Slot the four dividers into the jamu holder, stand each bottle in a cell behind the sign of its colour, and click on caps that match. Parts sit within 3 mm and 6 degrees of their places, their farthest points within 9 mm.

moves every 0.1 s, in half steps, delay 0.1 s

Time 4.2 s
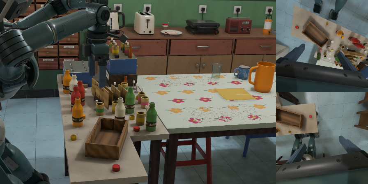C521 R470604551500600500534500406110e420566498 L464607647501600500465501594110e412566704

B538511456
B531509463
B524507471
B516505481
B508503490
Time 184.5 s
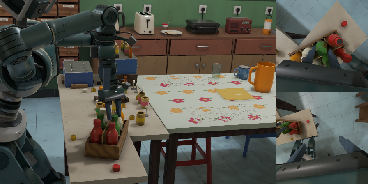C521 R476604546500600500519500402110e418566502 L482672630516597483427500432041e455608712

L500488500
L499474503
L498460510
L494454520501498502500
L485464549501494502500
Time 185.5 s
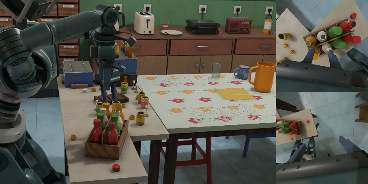C521 R476604546500600500519500402110e417566503 L474661655515598487434500425044e443600731

L466510606502488504500
L466512604504488505500e412500567
L466512604504488505500
L466514604504488505500
L465516605504486505500
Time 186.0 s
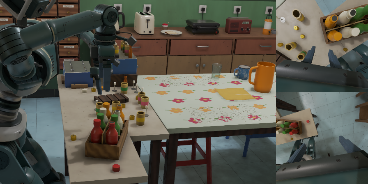C521 R476604546500600500519500402110e418566502 L464664687513599491444500417044e414602753

L467512606504486505500
L467512606503488505500
L465514605502488504500
L465514605503488503500
L467512606504488505500
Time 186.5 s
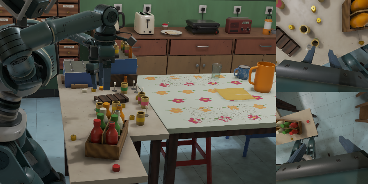C521 R476604546500600500519500402110e418566502 L456667713511599494454500411044e391604759

L466512604503488505500
L466512604503488505500
L466512604502486504500
L466512602502486504500e450506492
L466514602503488505500e461506492
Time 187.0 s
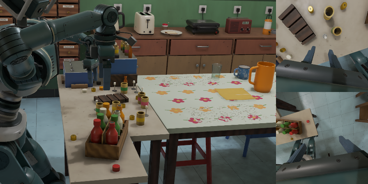C521 R476604546500600500519500402110e418566502 L447671742508600496465499406044e371604758

L466514604503488505500e472504491
L466514604502488504500e480502494
L466516604502488504500e487502495
L466518602502488504500e497500497
L466522602503488505500e504500500
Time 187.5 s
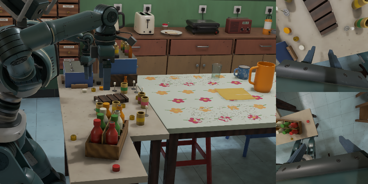C521 R476604546500600500519500402110e418566503 L438675770504600498476499403044e363605756

L467526601503488505500
L469532596502488504500
L473538581503490503500
L479544560503492501500
L489558534
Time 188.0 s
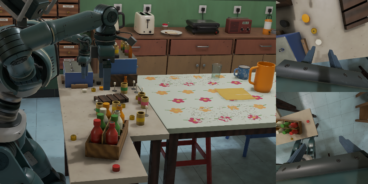C521 R476604546500600500519500402110e418566503 L429684795500600500486500401044e368605757

L497566512
L501554502
L500536500
L499518498
L499506498
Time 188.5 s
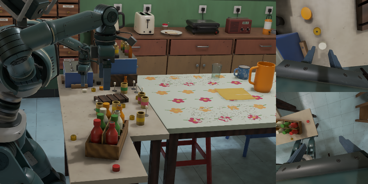C521 R476604546500600500519500402110e418566503 L429697798500600500488500401044e375607758

hold
hold
L504510500
L506522499
L505532497e527502505
L504536498
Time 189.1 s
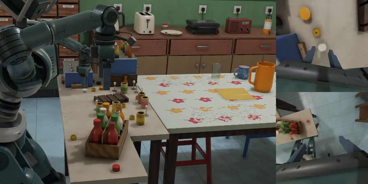C521 R476604546500600500519500402110e418566502 L429701798500600500488500401044e378608759

L503530501500500500500
L498524501
L500512500
L500504500
hold
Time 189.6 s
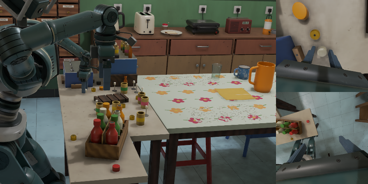C521 R476604546500600500519500402110e418566502 L430707798500600500488500401044e382609759

L500500500500500500460
L500500500500500500460
L500500500500500500460
hold
hold
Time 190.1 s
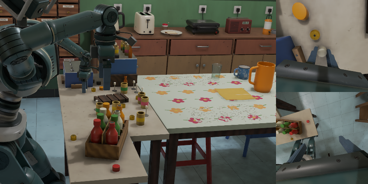C521 R476604546500600500519500402110e418566502 L430707798500600500488500401029e382609759

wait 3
L500486500
L500468500
L500440500
L502420499
L502414499
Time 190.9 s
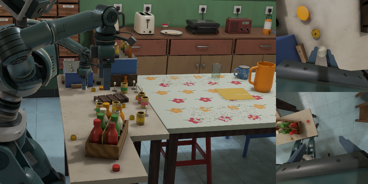C521 R476604546500600500519500402110e418566502 L430700798500600500488500401029e377607759

L503420492
L513434470
L522448443
L529458420
L533464405e487504495
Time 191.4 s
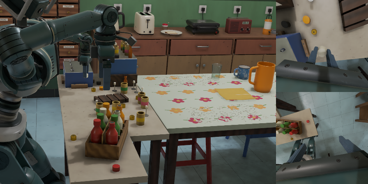C521 R476604546500600500519500402110e418566502 L433679789500600500488500401029e367605757

L537470399e497504497
L537476399e507502501
L537478399500500500500
L536480397
L538482396
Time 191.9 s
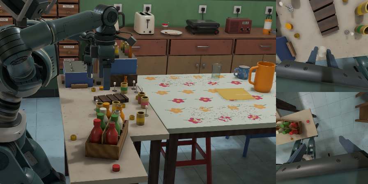C521 R476604546500600500519500402110e418566503 L442672764500600500487500401029e367605757

L538484396
L538484396
L536484397e562492506
Re499498498 L536484397e570486503
L538484396
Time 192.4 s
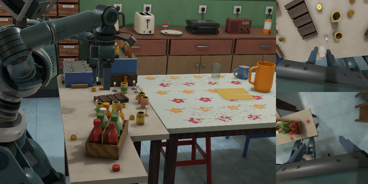C521 R476604546500600500519500402110e418566502 L452667736500600500487500401029e380604759

L538482396
L538482396499500498500
L538484396e594484479
L538484396
L538484396
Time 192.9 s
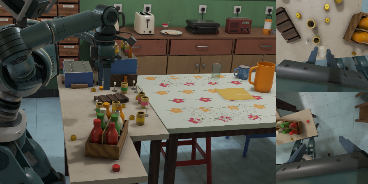C521 R476604546500600500519500402110e418566502 L461662707500600500487500401029e405601756

L536484397
L536486397
L538486396e589484439
L538488396e584482430
L537490395
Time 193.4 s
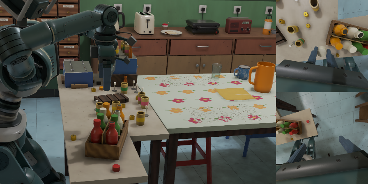C521 R476604546500600500519500402110e418566503 L471658678500600500487500401029e432597742

L537496395
L537504399
L529514416
L521522435
L512528464
